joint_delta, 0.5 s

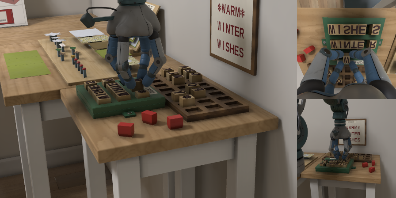R joints 39 -19 15 114 0 50 -60, 519 -221 54, 0 0 -100, 76 65 1, 30, tips 0 -25 157, 24 0 157, 0 24 158, -24 0 158. Torso joints 515. Base. Camera 155 -1108 337, 38 86 -33, 91 -41 -4

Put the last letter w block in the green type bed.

R501500512506500482499498t500501500i499500500m500499499r502500499 B500500500
